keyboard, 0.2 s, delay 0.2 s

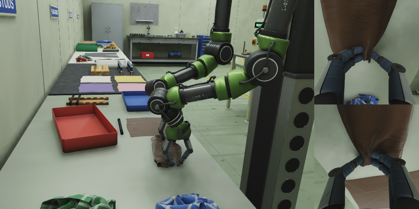R 76 480 1098, 0 100 0, -100 0 -7, 17, tips 0 -17 145, 12 17 146, -12 17 146. L 88 480 907, 0 100 0, 100 0 7, 18, tips 0 18 145, 12 -17 146, -12 -16 146. Base. Camera 1316, 1 29 96, 100 -4 0

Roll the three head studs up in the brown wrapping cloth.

R> a3 x12 thumb 0 1 0 index 0 -2 0 middle 0 -3 0 L> a3 x12 thumb 0 -3 -1 index 0 2 -1 middle 0 2 0
